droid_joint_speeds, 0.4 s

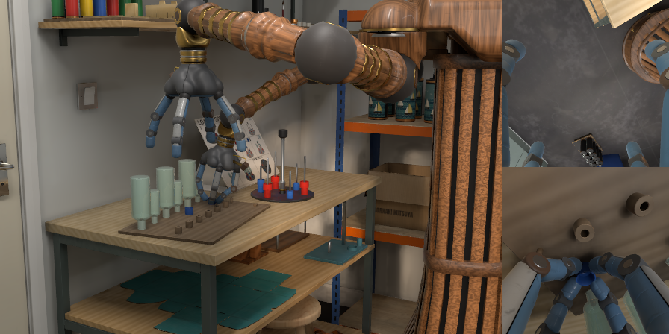R joints 48 90 -111 111 71 -62 53, 685 -194 852, 23 6 -97, 93 26 24, 24, tips 0 -21 179, 20 0 179, 0 23 179, -22 0 179. L joints 84 96 -75 123 104 -99 130, 503 447 1135, 0 0 -100, 0 -100 0, 195, tips 0 110 179, 110 0 179, 0 -110 179, -110 0 179. Torso joints 306. Base. Camera -25 1847 1357, 27 -95 -18, -96 -27 0

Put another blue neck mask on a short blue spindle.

[0.01, 0.01, 0.01, 0.01, 0.01, -0.01, 0.00, 0.96, 0.000, 0.002, -0.003, -0.005, -0.002, -0.003, 0.000, -0.005, -0.002, 0.007, -0.001, -0.003, 0.00, 0.00, 0.00, 0.00, 0.00, 0.00, 0.00, 0.00, 0.000, 0.000, 0.000, 0.000, 0.000, 0.000, 0.000, 0.000, 0.000, 0.000, 0.000, 0.000, 0.000, 0.000, 0.000, 0.000]
